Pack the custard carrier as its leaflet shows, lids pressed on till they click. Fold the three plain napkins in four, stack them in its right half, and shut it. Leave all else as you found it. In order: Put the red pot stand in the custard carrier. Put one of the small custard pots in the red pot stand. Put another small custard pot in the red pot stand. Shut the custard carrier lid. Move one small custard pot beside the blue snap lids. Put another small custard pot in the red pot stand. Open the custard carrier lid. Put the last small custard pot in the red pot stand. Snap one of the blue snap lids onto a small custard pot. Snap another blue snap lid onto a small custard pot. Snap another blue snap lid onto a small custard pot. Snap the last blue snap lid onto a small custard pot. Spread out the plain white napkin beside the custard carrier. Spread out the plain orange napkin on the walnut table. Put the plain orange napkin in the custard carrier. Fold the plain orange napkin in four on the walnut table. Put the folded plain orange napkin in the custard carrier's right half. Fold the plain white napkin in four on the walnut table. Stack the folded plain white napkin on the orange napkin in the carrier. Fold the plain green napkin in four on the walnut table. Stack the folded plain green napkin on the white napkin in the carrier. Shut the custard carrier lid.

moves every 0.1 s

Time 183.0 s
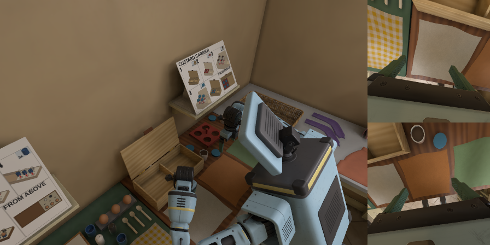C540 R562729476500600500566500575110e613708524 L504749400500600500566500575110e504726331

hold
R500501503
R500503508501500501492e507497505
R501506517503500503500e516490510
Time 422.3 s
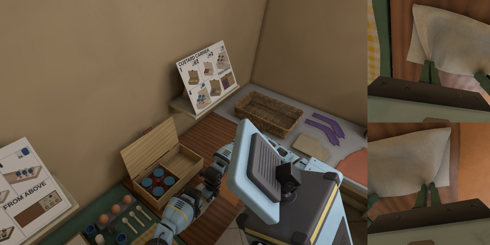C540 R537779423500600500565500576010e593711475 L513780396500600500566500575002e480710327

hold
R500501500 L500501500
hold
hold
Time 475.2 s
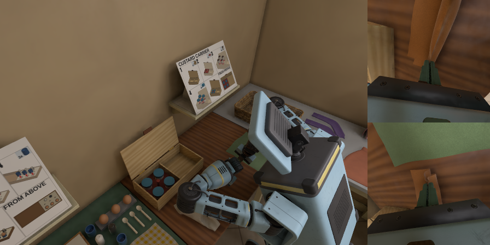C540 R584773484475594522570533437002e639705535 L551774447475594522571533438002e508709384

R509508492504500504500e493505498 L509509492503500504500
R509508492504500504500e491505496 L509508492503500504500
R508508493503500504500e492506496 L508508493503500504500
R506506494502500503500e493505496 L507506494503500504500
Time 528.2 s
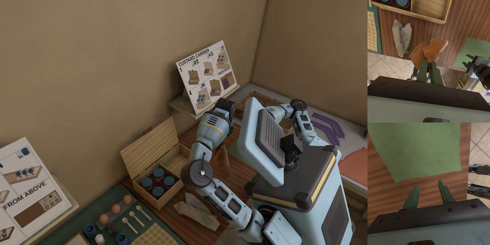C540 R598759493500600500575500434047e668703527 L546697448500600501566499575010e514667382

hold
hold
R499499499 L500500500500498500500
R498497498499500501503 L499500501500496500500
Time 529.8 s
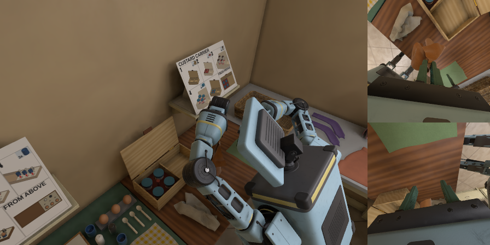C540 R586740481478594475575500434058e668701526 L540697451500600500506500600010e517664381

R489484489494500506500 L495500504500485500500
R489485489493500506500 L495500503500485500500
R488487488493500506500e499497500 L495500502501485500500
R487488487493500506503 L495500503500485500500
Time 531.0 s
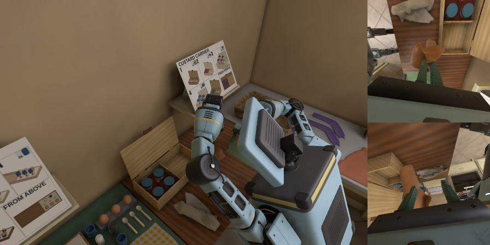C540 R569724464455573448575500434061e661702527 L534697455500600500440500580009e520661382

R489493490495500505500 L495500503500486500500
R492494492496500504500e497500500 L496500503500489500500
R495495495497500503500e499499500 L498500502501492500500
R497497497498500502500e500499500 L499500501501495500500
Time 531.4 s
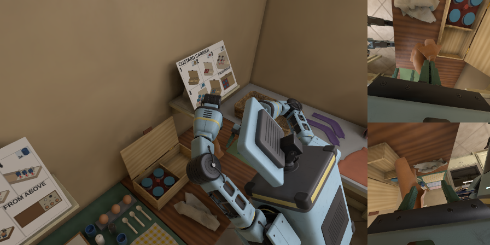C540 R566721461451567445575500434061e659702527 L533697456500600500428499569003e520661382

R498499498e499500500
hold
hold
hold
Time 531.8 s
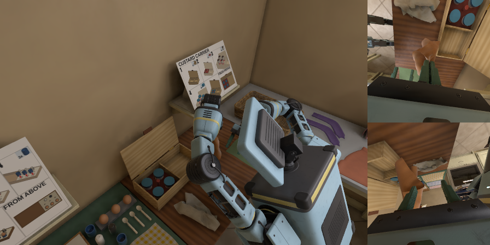C540 R565721460451567444575500434061e659702527 L532697456500600501427499569003e520661382

hold
hold
hold
hold
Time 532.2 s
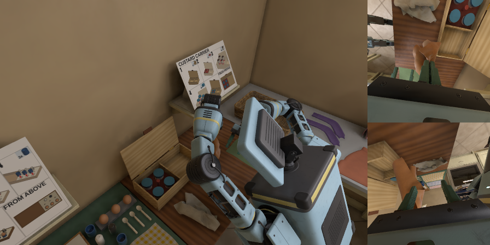C540 R565721460451567444575500434061e659702527 L532697456500600501428499569003e520661382

hold
hold
hold
hold
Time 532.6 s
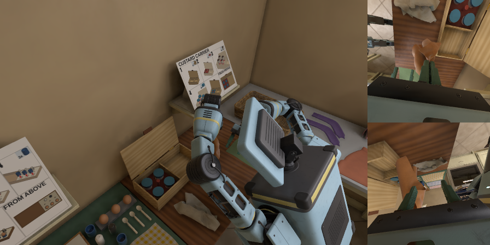C540 R565721460451567444575500434061e659702527 L532697456500600501428499569003e520661382

hold
hold
hold
hold
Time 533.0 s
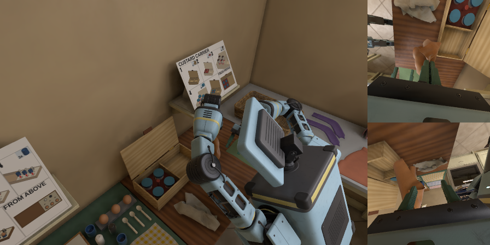C540 R565721460451567444575500434061e659702527 L532697456500600501428499569003e520661382

hold
hold
hold
hold
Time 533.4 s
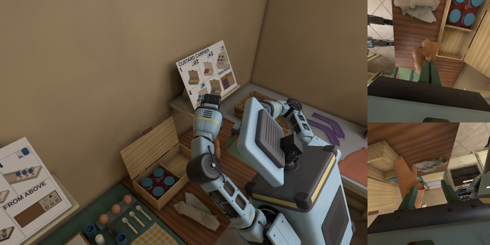C540 R565721460451567444575500434061e659702527 L532697456500600501428499569003e520661382

hold
hold
hold
hold
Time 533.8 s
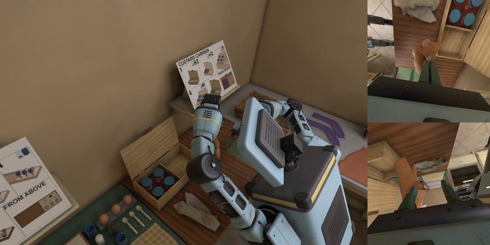C540 R565721460451567444575500434061e659702527 L532697456500600501428499569003e520661382

hold
hold
hold
hold
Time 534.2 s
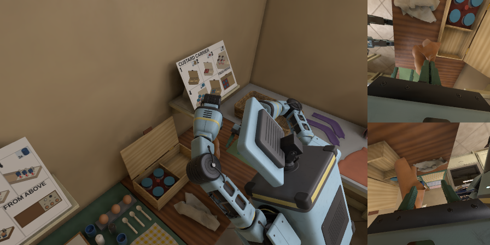C540 R565721460451567444575500434061e659702527 L532697456500600501428499569003e520661382

hold
hold
hold
hold
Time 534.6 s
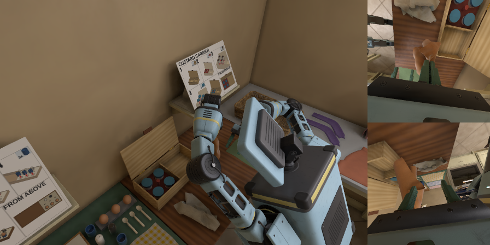C540 R565721460451567444575500434061e659702527 L532697456500600501428499569003e520661382

hold
hold
hold
hold
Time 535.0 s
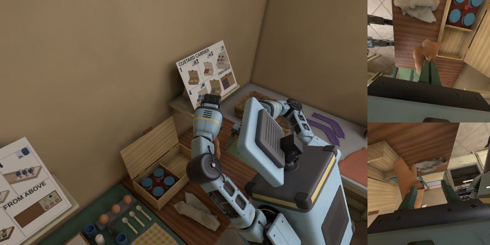C540 R565721460451567444575500434061e659702527 L532697456500600501428499569003e520661382

hold
hold
hold
hold
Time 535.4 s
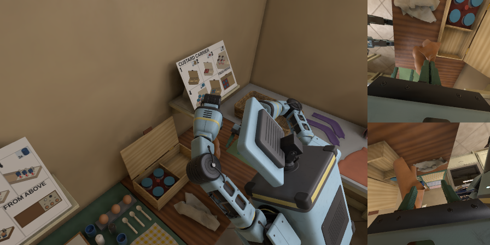C540 R565721460451567444575500434061e659702527 L532697456500600501428499569003e520661382

hold
hold
hold
hold
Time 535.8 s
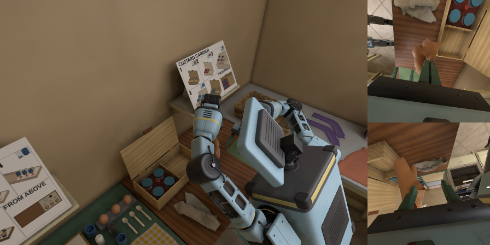C540 R565721460451567444575500434061e659702527 L532697456500600501428499569003e520661382

hold
hold
hold
hold
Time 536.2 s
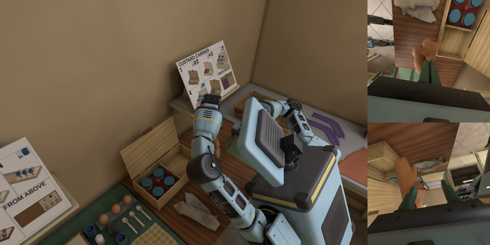C540 R565721460451567444575500434061e659702527 L532697456500600501428499569003e520661382

hold
hold
hold
hold
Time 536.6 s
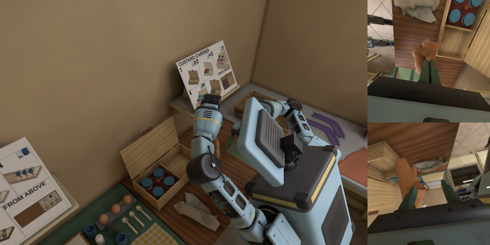C540 R565721460451567444575500434061e659702527 L532697456500600501428499569003e520661382

hold
hold
hold
hold
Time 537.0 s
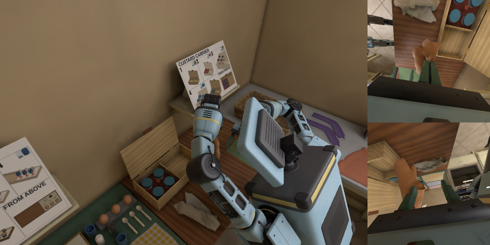C540 R565721460451567444575500434061e659702527 L532697456500600501428499569003e520661382

hold
hold
hold
hold
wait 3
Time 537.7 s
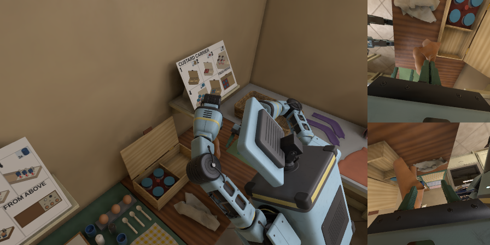C540 R565721460451567444575500434061e659702527 L532697456500600501428499569003e520661382

R498500502500498500497e496506501 Le502505502
R495499503499497501493
R490498506498494501500
R485497508498492501495
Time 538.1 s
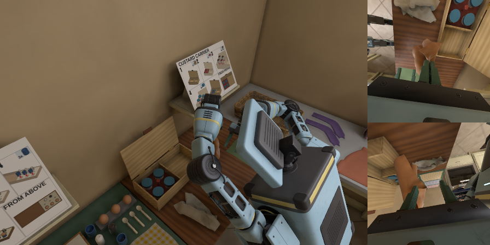C540 R562721462454565440579500439049e656705527 L532696456500600501428499569003e521662382

R483499510498491501500
R483498510498490501495
R484498510498491501500
R485498509498492502500
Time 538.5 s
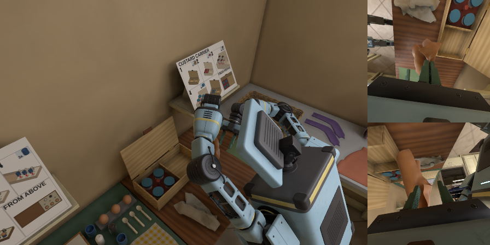C540 R556720466461563433586499450044e647708527 L532697456500600501428499569003e521662382

R488499507499494502500
R492500505500496501500
R497500502500498500500
R500500501500500500497
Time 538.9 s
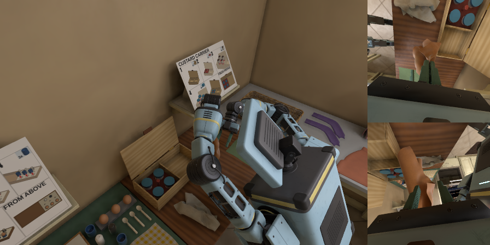C540 R552719468465562429590500456044e643710526 L532697456500600501428499569003e521662382

R500500500500500500497
hold
hold
hold
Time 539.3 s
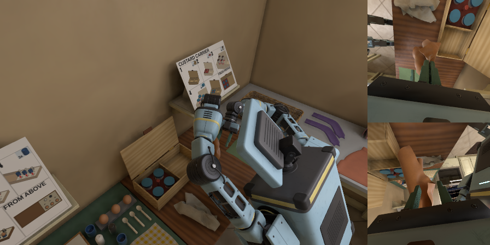C540 R552719468465562429590500456041e643710526 L532697456500600501428499569003e521662382

hold
hold
hold
hold
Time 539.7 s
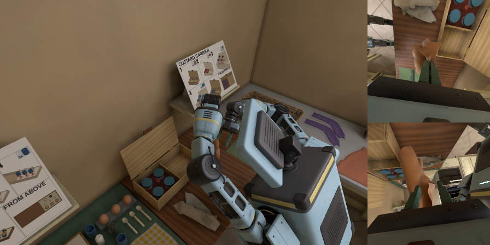C540 R552719468465562429590500456041e643710526 L532697456500600501428499569003e521662382

hold
hold
hold
hold
R500499500498500501500
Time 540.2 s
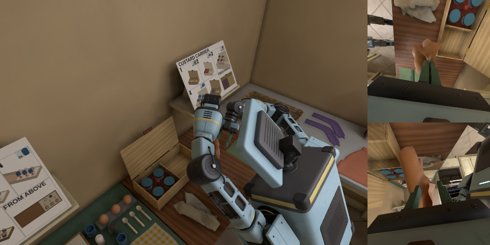C540 R552719468465562429590500456041e643710526 L532697456500600501428499569003e521662382

R499499499496499502500
R498500498493499503500
R497500497491499504497
R498500497489498505500
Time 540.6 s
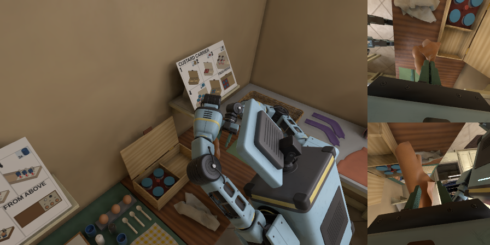C540 R551719467464553423590500457038e643714526 L532697456500600501428499569003e521662382

R498499497489498505500
R497500495491498504500
R496501493493499503500
R495503492496499502500e497506499
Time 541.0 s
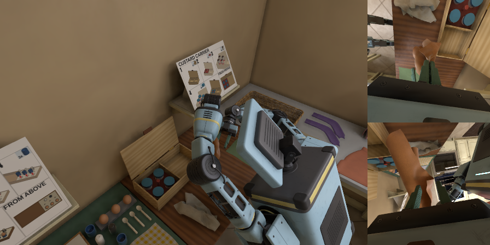C540 R550719466463540416592500460038e643721526 L532697457500600501428499569003e521662382

R496504491498499501497e496502499
R496504490e496501499
R496504491
R497503494
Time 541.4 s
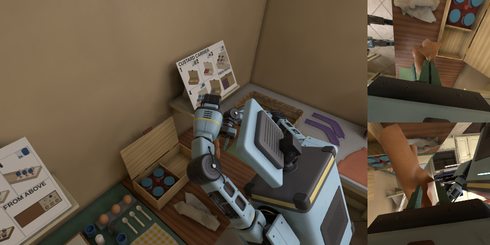C540 R548721461463537415592500460035e641722526 L532697456500600501428499569003e521662382

R499502496
hold
hold
hold
R500500500500500500465
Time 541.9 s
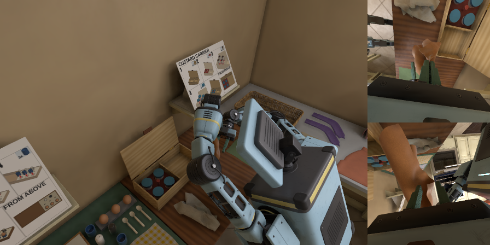C540 R548721460463537415592500460035e641722526 L532697456500600501428499569003e521662382

hold
hold
hold
hold
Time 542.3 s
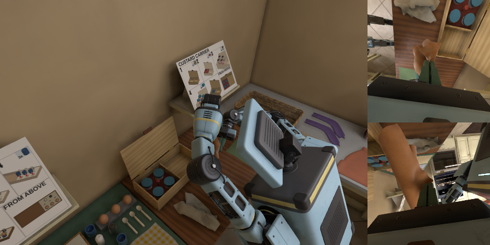C540 R548721460463537415592500460002e641722526 L532697456500600501428499569003e521662382

hold
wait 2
R501499502501501500500 L500501498501500498500
R502497503503502500500 L499502496503500497500
R504495505505504499500 L498503494505499495500
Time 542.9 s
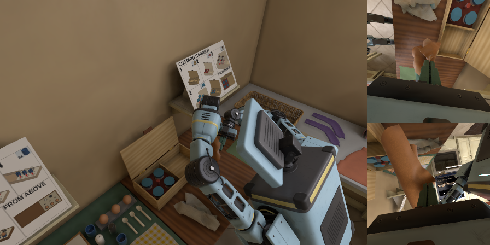C540 R548721461462540417591501458002e642721526 L532697455503600504427499569003e519662380

R506493507506506498500 L498505491507499493500
R508491509508507497500 L498506489510500491500
R509489512510507497500 L498506488512500490500e474520469
R510488512510508497500 L498507488512500489500e474526471
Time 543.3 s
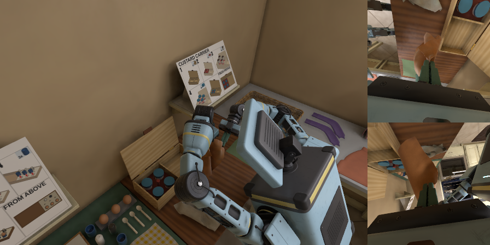C540 R552716466455552427586503449002e647713527 L531700450516597519427499568003e510668369

R511488512510508497500 L498508489511500489500e477526471
R511487512510508496500 L500510491511500489500
R509485511510507495500 L503512494512500489500
R507485509509506494500 L505516498512500489500
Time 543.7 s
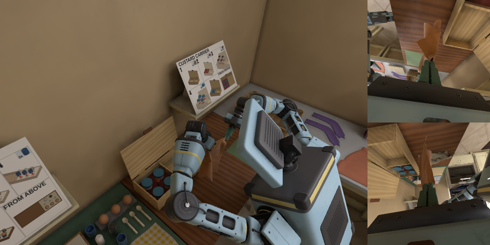C540 R557710471451565441580506440002e652703527 L532705447532588536427499568003e501679357

R506483508508505493500 L507519501511500490500
R505482506507504492500 L509520504511500490500
R504481505506504492500e493476493 L510520505511500490500e493519484
R503480503505503492500e491476492 L510519506511500491500e495516487
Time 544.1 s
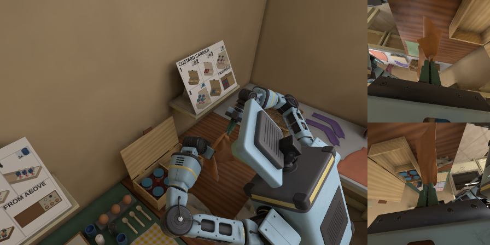C540 R559702473456576451577503436002e650694525 L536714449544575550426498568003e497690349

R503479503505503492500e489476491 L511518508510500491500
R501480502506502492500 L512518511509500492500
R500481501506501493500 L512516512508500493500
R500483500505501495500 L511514512506500494500
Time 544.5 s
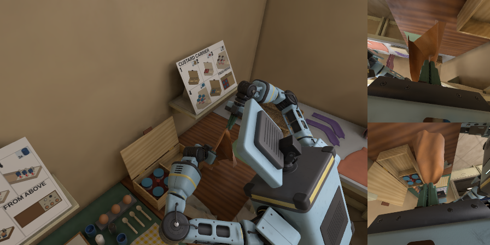C540 R559694473464584459575500434002e644684520 L542720454552562559426498567003e495698347

R500485500504501497500 L510513510505500495500
R500489500503500498500 L507510508504500497500
R499493500 L504508505502500498500
R500495501500500500500
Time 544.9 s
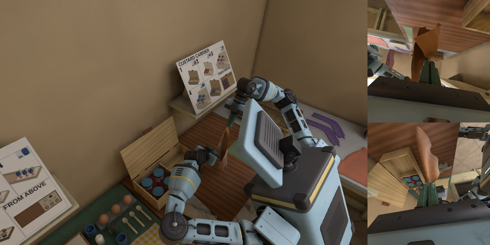C540 R559691473467587463575500434002e641680518 L545723457555555563426498567003e494702348

hold
hold
hold
R500497501
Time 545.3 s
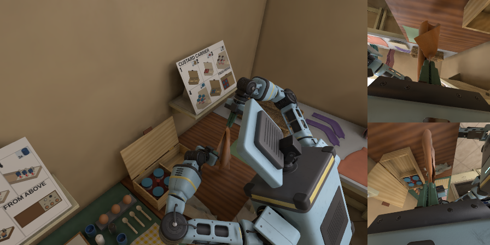C540 R559690473467587463575500434002e641679518 L545723457555555563426498567003e494702348

hold
hold
hold
hold
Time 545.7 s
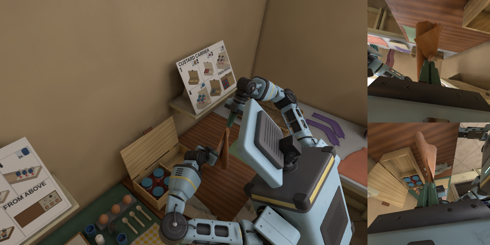C540 R558690473467587463575500434002e641679518 L545723457555555563426498567003e494702348

hold
hold
hold
hold
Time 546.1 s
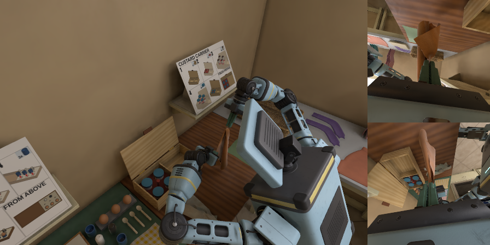C540 R558690473467587463575500434002e641679518 L545723457555555563426498567003e494702348

hold
hold
hold
hold
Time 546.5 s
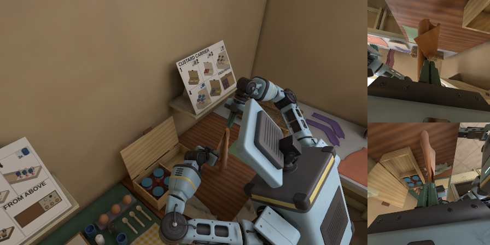C540 R558690473467587463575500434002e641679518 L545723457555555563426498567003e494702348

hold
hold
hold
hold
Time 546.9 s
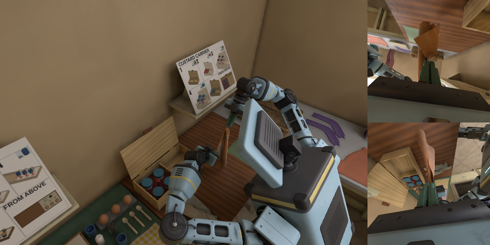C540 R558690473467587463575500434002e641679518 L545723457555555563426498567003e494702348

hold
hold
hold
hold
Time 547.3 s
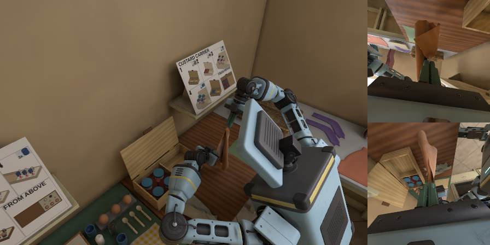C540 R558690473467587463575500434002e641679518 L545723457555555563426498567003e494702348

hold
hold
hold
hold
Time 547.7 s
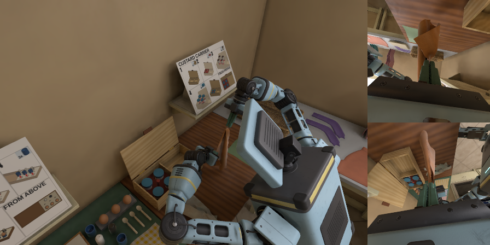C540 R558690473467587463575500434002e641679518 L545723457555555563426498567003e494702348

hold
hold
hold
hold
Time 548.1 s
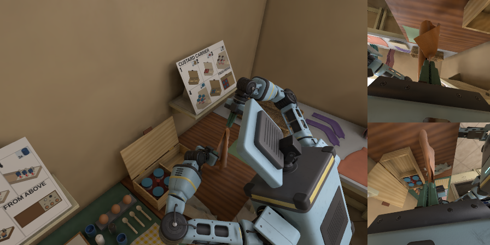C540 R558690473467587463575500434002e641679518 L545723457555555563426498567003e494702348

hold
hold
hold
hold
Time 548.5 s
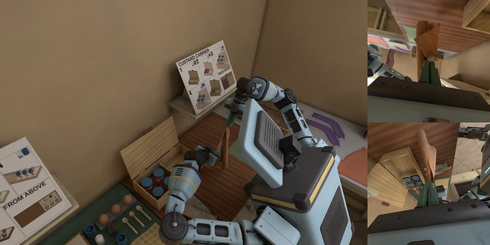C540 R558690473467587463575500434002e641679518 L545723457555555563426498567003e494702348

hold
hold
hold
L500500500500500500500
hold
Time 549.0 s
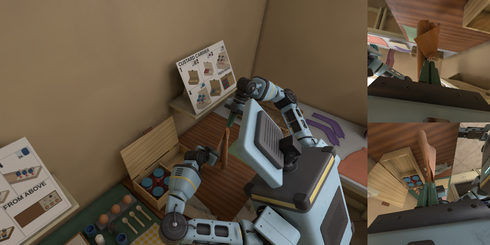C540 R558690473467587463575500434002e641679518 L545723457555554563425498567003e494702348

hold
hold
L499505500498501501507
L499506500498501502529
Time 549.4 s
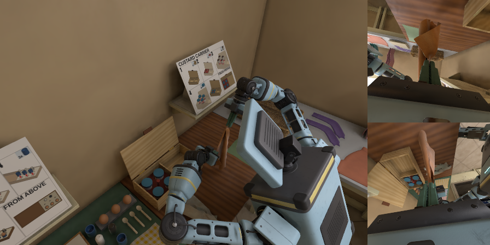C540 R559690473467587463575500434002e641679518 L545723457555555563426498567005e494703348

hold
L500501501499501502525
L498501499
L495501495
